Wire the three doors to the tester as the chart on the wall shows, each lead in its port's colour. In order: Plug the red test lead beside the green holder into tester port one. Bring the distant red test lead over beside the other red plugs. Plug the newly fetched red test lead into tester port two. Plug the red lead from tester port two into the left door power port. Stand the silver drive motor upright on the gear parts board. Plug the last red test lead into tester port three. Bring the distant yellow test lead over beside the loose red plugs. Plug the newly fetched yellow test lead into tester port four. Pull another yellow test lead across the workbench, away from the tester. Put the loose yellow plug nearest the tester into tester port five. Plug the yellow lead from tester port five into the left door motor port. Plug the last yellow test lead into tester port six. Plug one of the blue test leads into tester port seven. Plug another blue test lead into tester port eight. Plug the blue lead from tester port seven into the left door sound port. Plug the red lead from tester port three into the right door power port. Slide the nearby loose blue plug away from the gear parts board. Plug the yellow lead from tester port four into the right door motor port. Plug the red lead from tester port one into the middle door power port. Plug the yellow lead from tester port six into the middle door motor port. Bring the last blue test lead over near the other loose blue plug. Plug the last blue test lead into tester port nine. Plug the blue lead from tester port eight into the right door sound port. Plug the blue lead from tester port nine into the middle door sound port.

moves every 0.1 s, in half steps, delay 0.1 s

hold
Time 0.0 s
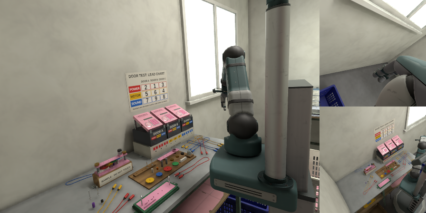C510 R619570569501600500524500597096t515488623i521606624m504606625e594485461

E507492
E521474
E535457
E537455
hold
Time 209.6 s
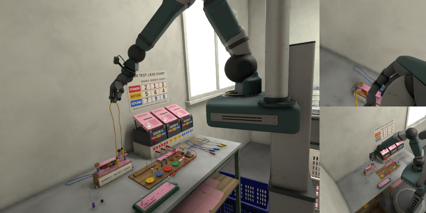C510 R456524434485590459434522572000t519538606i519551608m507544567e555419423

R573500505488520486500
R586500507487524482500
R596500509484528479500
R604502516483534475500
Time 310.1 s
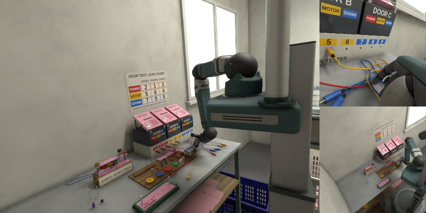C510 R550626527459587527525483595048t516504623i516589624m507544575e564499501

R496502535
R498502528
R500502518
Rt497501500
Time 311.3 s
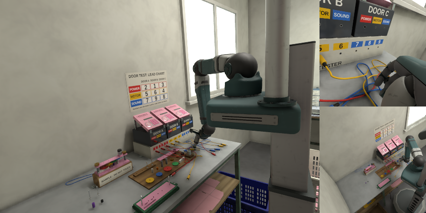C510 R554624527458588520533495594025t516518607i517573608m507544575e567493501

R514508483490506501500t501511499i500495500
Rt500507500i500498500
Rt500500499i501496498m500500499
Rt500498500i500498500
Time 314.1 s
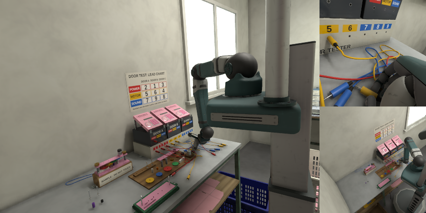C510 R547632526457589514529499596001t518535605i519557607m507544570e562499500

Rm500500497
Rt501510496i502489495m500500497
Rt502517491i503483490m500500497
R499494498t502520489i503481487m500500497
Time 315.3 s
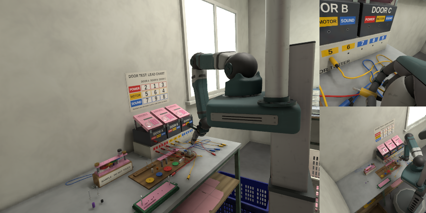C510 R544611523450586511537510592000t517535606i521556608m507545562e561480498

R461416473474522522500
R446430465476518521500t503513493i501488492
R426452458476512518500t503515492i503486491
R414470453476508515500t503517490i503484489
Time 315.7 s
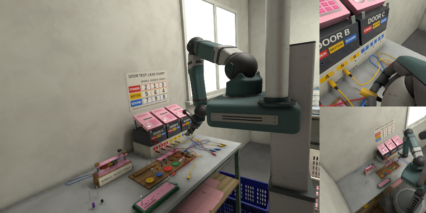C510 R532598515439579503544531584000t517536606i519556608m507545563e555463489

R410476451475506514500t503515492i503486491
R407492457472512514500t503510495i502489494m500500499
R399516466469520513500t503511494i502488493
R405532479469522511500t502514492i501487491
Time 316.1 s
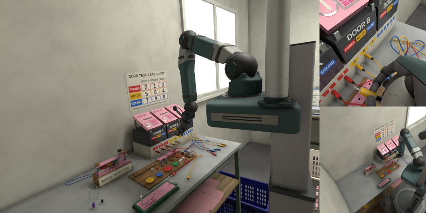C510 R515598508432573495548549573000t517536606i521556608m507545562e542459481

R421536495477518507500t502516491i501485490
R444530509487510503500t503518489i503483488m500500501
R462524517t503519488i503482487
R479516516t504520487i504481486
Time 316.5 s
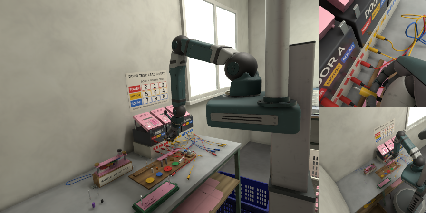C510 R501604509429570493552558563000t517536606i519556608m507545563e535465479

R492506509500500500500t503517490i503484489
Rt502512493i502488492m500500498
Rt502509495i502491494m500500499
R500500500
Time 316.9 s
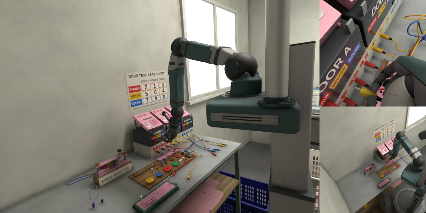C510 R501605510429570493552558562000t517536606i521556608m507545562e534466479

hold
hold
hold
hold
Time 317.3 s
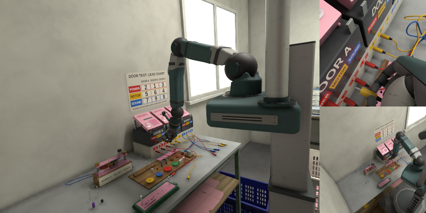C510 R501605510429570493552558562000t517536606i519556608m507545562e534466479

R498500501495502497500
R498498504489502494500
R495496507484502488500
R495496510478504484500
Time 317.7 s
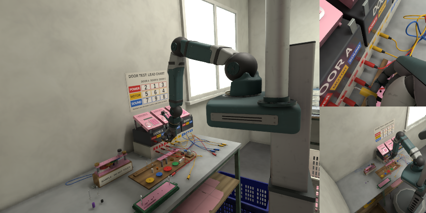C510 R500605510434574488557560556000t517536606i519556608m507545562e535465479

R494494511477504483500t502511494i502490494m500500501
R492494512478504484500
R491496511486502491500
R489498509493502495500t502510495i501490495
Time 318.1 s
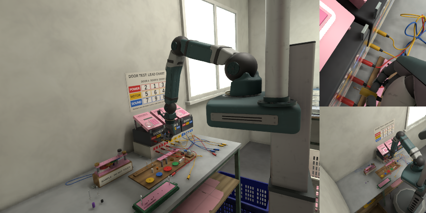C510 R499604512440577480563561547000t517536606i519556608m507545563e535465479

hold
R497500503
hold
hold
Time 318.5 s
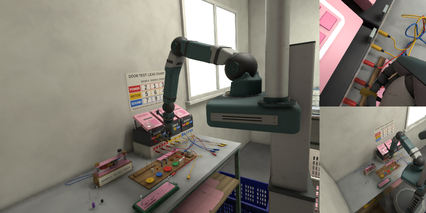C510 R498604513440578480564561547000t517536606i518556608m507545563e534465479

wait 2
R501500502515500511500
R501500502527500522500
R498498504523500517500i502490494
R497498505t502513493i503488492
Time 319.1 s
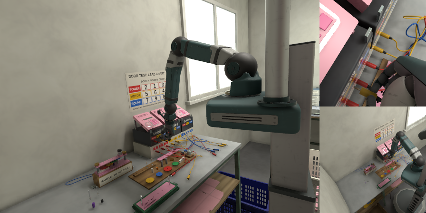C510 R498604514433573489558561555000t517536606i518556608m507545563e535465479

R494500505t502515492i503486491
R495500504t501511494i502489494
R495500504t501509495i502490495
hold
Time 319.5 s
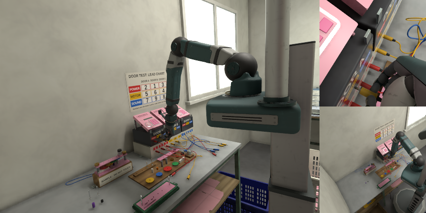C510 R497604515432573490557561555000t517536606i518556608m507545563e534465479

R497500503t502511494i502489493
Rt502513493i503487492
Rt502515492i503486491
Rt503517490i504484489
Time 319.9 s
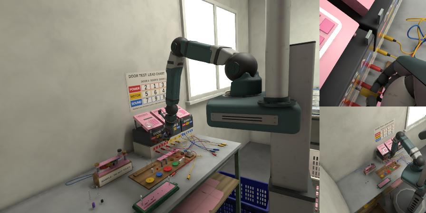C510 R497604515432573490557561555000t517536606i518556608m507545563e534465479

R498500501501500502500t503519488i504481487
R500502500508500506500t504520487i505480486
R500502500512502511500
R495502504509502508500
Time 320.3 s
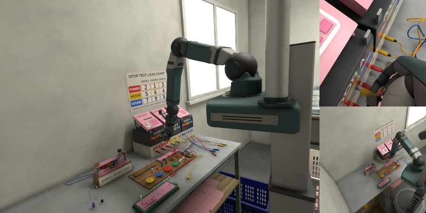C510 R497604515429571494555560557000t517536606i518556609m507545563e534466479

R489500509t503517490i504483489
R485500513503500503500t502513493i503487492m500500499
R483500514503500503500t503514492i503485491
R483500517505500503500t504516491i504484489
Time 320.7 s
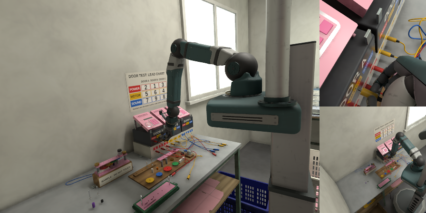C510 R495604516428569496554560558000t516536606i518556609m507545562e534467480

R480502520507498505500t504518489i504482487m500500501
R482502519507498505500t505520488i505480486
R483500517507500505500
hold
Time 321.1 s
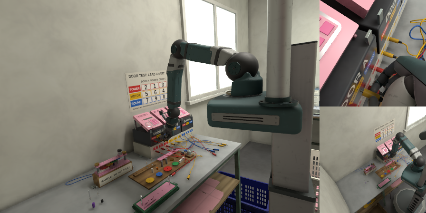C510 R495605517426567498553560561000t514536605i518556608m507545563e533469480

R483500514
hold
hold
R486500512t503510495i502489494
R491500508t500501500i500499500
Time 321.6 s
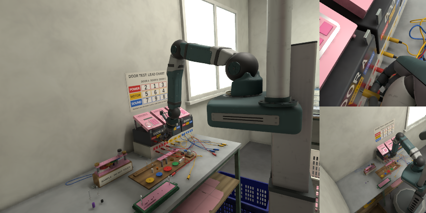C510 R495605517426567499552560561000t514536605i518556608m507545563e533469480

R494500502t500498500i500502500
R500502497t500496501i499504500
R505502493t501496501
R509502489
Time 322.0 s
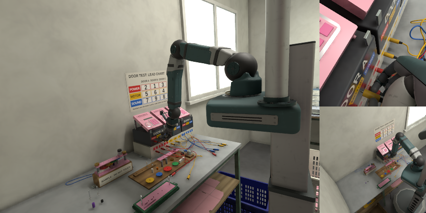C510 R495605517425567499552559561006t514532606i518560608m507545563e533468480

R511500488t500499499i500501500
R511500488t501501500i500502500m500499503
R509500489t503501500m500499506
R508500491
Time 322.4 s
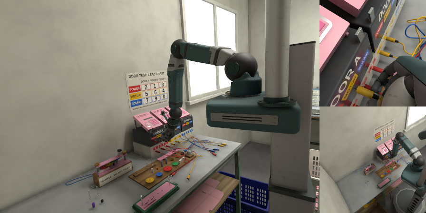C510 R497605514426567499552559561006t515532606i518562608m507544566e534468480

R505500493m500500506
Rt501500500i500500499m500500505
Rm499499505
Rm499499504
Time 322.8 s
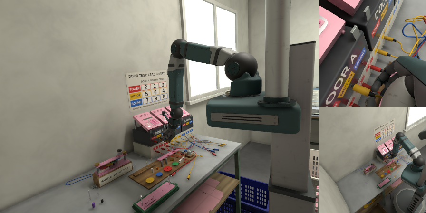C510 R498605513426567499552559561006t517532606i518562608m507544572e534468480

hold
Rt501504500i501495500
Rm500501500
Ri500495500
Rt500502500i500495500
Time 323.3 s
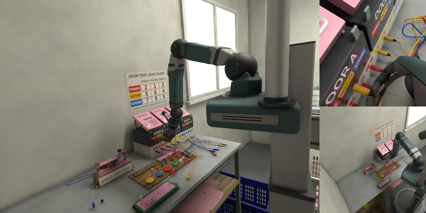C510 R498605513426567499552559561000t518535606i519558608m506543574e534468480

Ri500495500
Rt500497501i500499500
Rt501506496i502492495m500500499
R500500500t502515491i503485490m500500497
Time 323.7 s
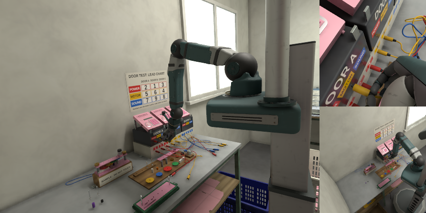C510 R498605513426567499552559561000t518535606i519556608m506544574e534468480

Rt502520487i504481486
Rm500500497
Rt502517490i503484489m500500497
Rm500500497
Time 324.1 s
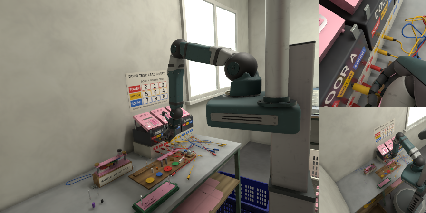C510 R498605513426567499552559561000t517539604i519552606m506544570e534468480

R498498504t503517490i504483488m500500497
R497496508t504517489i504483488m500500497
R494496511t504518489m500500497
R488494513i504483487m500500497
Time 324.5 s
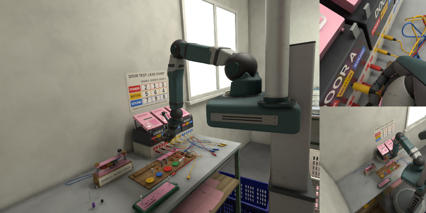C510 R498605513426567498552559561000t517541605i519550607m506544566e534468480

R485494516t504519488i504483486
R483494520m500501498
R482494521i504482486
hold
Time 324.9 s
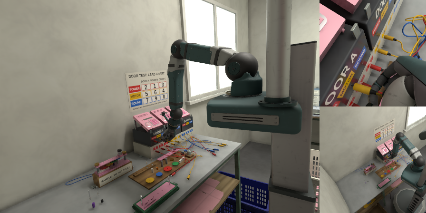C510 R498606514426567498553560561000t516541605i519550607m506545563e534469480

hold
hold
R486492515t504517489i503485488m500500501
R489492512t503507495i501495494m500501503
R492492509t502496500i499508499m500497507
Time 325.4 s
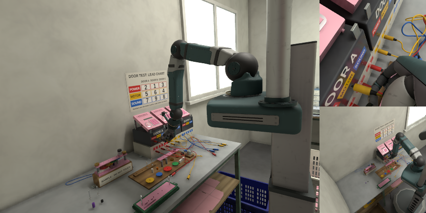C510 R498606514426567499553560561000t516541605i520550607m506545563e534469480

R494492505t501491503i497512501m500497509
R497490503t501490503i495513501m500499509
R505496496t503492502m500501508
R505500493t501497499i499502500m500501503
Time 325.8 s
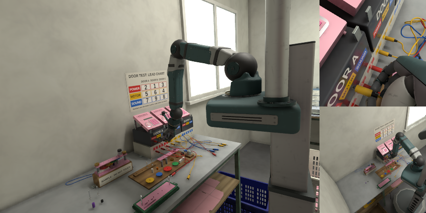C510 R498605514425567499552559561007t517531608i518563607m506543575e534468480

Rt500500499m500501500
Rt499502499
Ri500499500
Rt500501500m500500499
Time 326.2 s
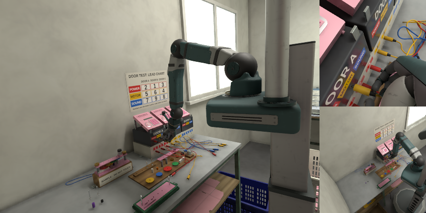C510 R498605513426567499552559561008t517531607i518563608m506544575e534468480

Rt500504500i500495500
hold
Rt500504500i500495500
Ri500495500
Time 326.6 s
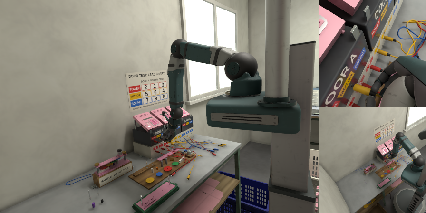C510 R498605513426567499552559561001t517535607i518558608m506544574e534468480

Rt500502500i500495500
Rt500497499i500499499
Rt501504497i501494496m500500499
Rt501510494i502489493m500500497
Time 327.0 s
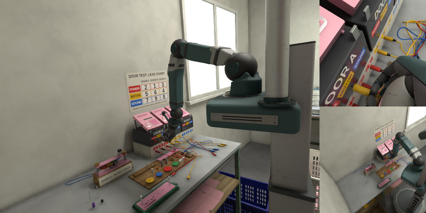C510 R498605513426567499552559561000t518536605i519555607m506544573e534468480

R500500500t502512494i503488493m500500497
Rm500500497
R497500503t501511494i502489494m500500497
R494498508m500500497
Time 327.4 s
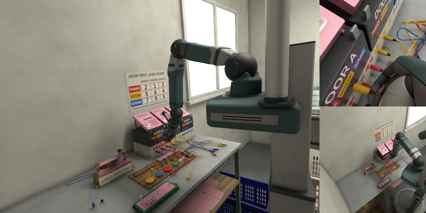C510 R498605513426567498552559561000t517538605i519553606m506544569e534468480

R491498511t502512493i503488493m500500497
R486498515t502514492i502486491m500500497
R483498517t503516491i503484490m500500497
R480498520t504517490i504483489m500500497
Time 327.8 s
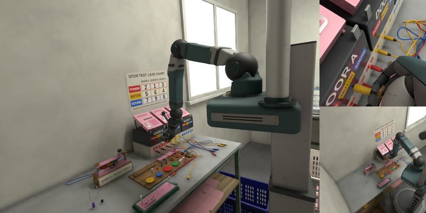C510 R498605514426567498553560561000t516539604i520551605m507544566e534468480

R479496521t504518489
Rm500501498
hold
hold
R480494517t505516490i503486492
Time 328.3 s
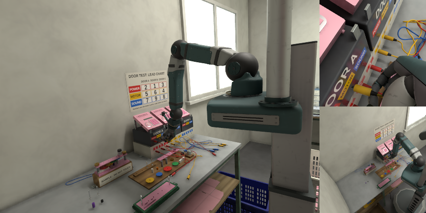C510 R498606514426567499553560560000t515539604i520551605m507545563e534469480

R483494514t504513493i502489495
R486494512t503509496i501493497
R488494508t503507497i501494498
R490494506t503506497i500496499
R491494505t502505498i499497500
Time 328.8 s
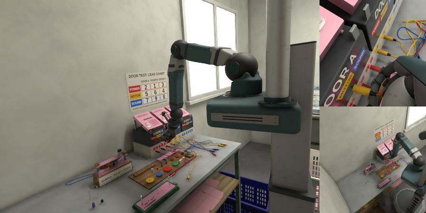C510 R498606514426567499553560561000t516539606i520551605m507545563e534469480

R494496502t503504498
R497496500i500497500
Rt502504498
hold
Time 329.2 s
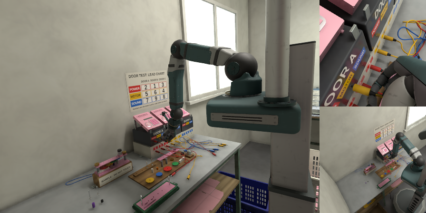C510 R498605514425567499552559561000t517538606i519551607m507545563e534468480

Ri500497499m500500501
hold
Rt501503499i500498499m500500502
Rt501500499i500501500m500499503
Rt501495500i499508501m500498504
Rt501492502i498512501m500499508
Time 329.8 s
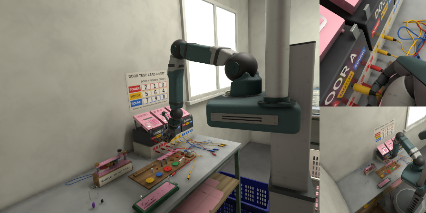C510 R498605513426567499552559561000t517537606i519554607m507544566e534468480

Rt501492500i499511500m500500505
Rt500495500m500500503
Rt500498499i500502500m500500502
Rm500500503
